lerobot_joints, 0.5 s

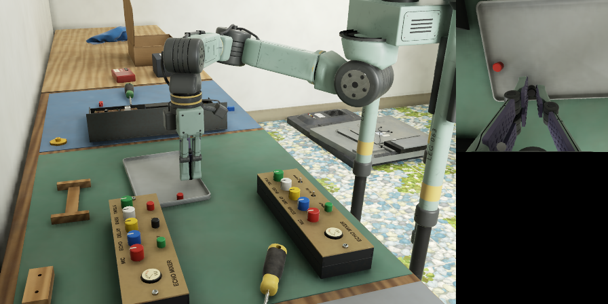R joints 53 96 -79 115 100 -97 64, 660 37 44, 0 0 -100, -1 -100 0, 12. Torso joints 558. Base. Camera 854 943 487, -27 -88 -40, -95 30 -1
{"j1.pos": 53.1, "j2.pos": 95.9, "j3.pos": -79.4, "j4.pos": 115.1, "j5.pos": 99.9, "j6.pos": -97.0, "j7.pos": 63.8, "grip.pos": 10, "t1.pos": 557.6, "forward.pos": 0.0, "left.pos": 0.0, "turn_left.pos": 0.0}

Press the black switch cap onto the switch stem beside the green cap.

{"j1.pos": 49.0, "j2.pos": 101.0, "j3.pos": -73.2, "j4.pos": 121.5, "j5.pos": 108.1, "j6.pos": -98.3, "j7.pos": 75.6, "grip.pos": 0, "t1.pos": 557.9, "forward.pos": 0.0, "left.pos": 0.0, "turn_left.pos": 0.0}
